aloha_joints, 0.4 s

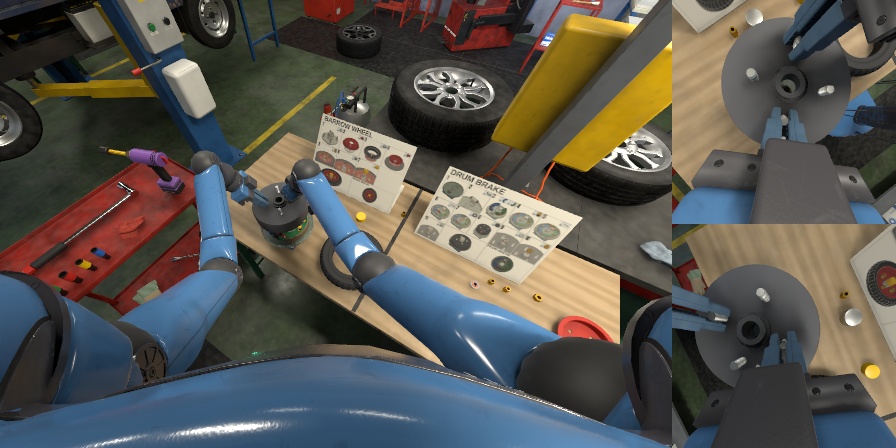R joints -33 38 64 6 -76 -12, 634 174 214, 32 33 -89, 71 -70 0, 11. L joints 18 29 79 30 -108 -83, 610 274 214, 12 -46 -88, -96 -27 1, 11. Torso joints 840. Base. Camera 107 6 891, 53 2 -85, 3 -100 0
[0.307, 0.514, 1.386, 0.520, -1.881, -1.440, 0.12, -0.581, 0.666, 1.125, 0.103, -1.319, -0.214, 0.12, 0.840, 0.000, 0.000, 0.000]

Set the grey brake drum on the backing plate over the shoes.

[0.304, 0.473, 1.400, 0.527, -1.834, -1.440, 0.00, -0.575, 0.633, 1.144, 0.111, -1.288, -0.248, 0.00, 0.842, 0.000, 0.000, 0.000]
